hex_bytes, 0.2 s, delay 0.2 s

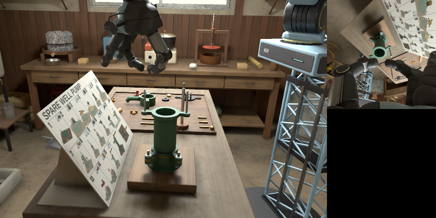R -41 170 686, 13 98 18, -78 -1 62, 16, tips 0 -20 158, 30 125 157, 0 18 160, -30 126 156. Base. Camera 1392, 1 37 93, 100 -2 0

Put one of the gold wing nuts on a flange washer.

67B99E9938857F3A4DE56800800800800800800800800800800800800800800800
